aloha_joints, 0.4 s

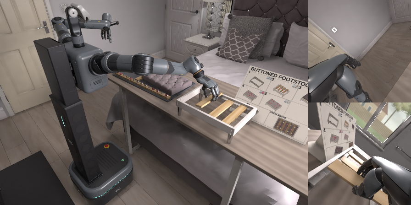R joints 104 112 -127 107 52 -77 113, 451 -667 140, 2 -16 -99, 0 -99 16, 34, tips 17 22 123, 26 73 125, 6 73 125, -15 72 121. L joints 92 99 -85 122 72 -98 111, 524 416 241, 1 1 -100, -32 -95 -1, 96, tips 17 13 122, 29 -101 125, 6 -107 124, -18 -107 121. Torso joints 621. Base. Camera -467 -1115 767, 59 58 -56, 69 -72 -2
[1.599, 1.728, -1.477, 2.131, 1.258, -1.718, 1.935, 1.00, 0.017, 0.013, 0.122, 0.029, -0.101, 0.125, 0.006, -0.107, 0.124, -0.018, -0.107, 0.121, 1.814, 1.962, -2.209, 1.862, 0.915, -1.337, 1.966, 0.36, 0.017, 0.022, 0.123, 0.026, 0.073, 0.125, 0.006, 0.073, 0.125, -0.015, 0.072, 0.121, 0.621, 0.000, 0.000, 0.000]

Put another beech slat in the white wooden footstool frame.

[1.599, 1.728, -1.477, 2.131, 1.258, -1.718, 1.935, 1.00, 0.017, 0.013, 0.122, 0.029, -0.105, 0.123, 0.006, -0.107, 0.124, -0.018, -0.107, 0.121, 1.798, 1.940, -2.218, 1.849, 0.917, -1.317, 1.988, 0.20, 0.020, 0.050, 0.114, 0.025, 0.055, 0.120, 0.006, 0.067, 0.123, -0.015, 0.067, 0.120, 0.621, 0.000, 0.000, 0.000]
